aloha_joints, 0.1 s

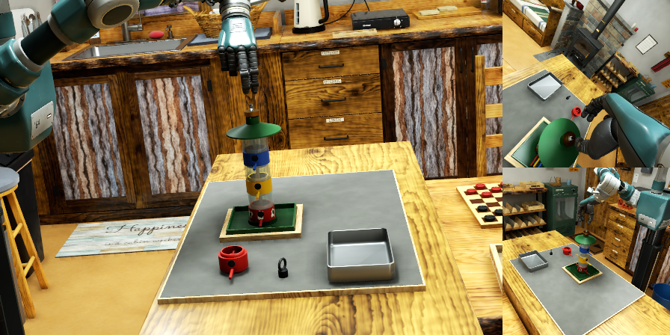R joints 122 5 -115 69 -79 111 -47, 584 -33 328, -1 -1 -100, 14 -99 1, 37, tips 15 21 124, 24 73 125, 6 73 125, -10 40 66, -22 39 60. Torso joints 731. Base. Camera 790 -1610 644, -13 95 -30, 99 11 -10
[2.131, 0.095, -2.012, 1.205, -1.376, 1.937, -0.826, 0.39, 0.015, 0.021, 0.124, 0.024, 0.073, 0.125, 0.006, 0.073, 0.125, -0.010, 0.040, 0.066, -0.022, 0.039, 0.060, 0.731, 0.000, 0.000, 0.000]

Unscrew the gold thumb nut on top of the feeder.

[2.096, 0.057, -2.025, 1.185, -1.343, 1.929, -0.749, 0.39, 0.015, 0.021, 0.124, 0.024, 0.073, 0.125, 0.006, 0.073, 0.125, -0.010, 0.040, 0.067, -0.022, 0.039, 0.060, 0.731, 0.000, 0.000, 0.000]
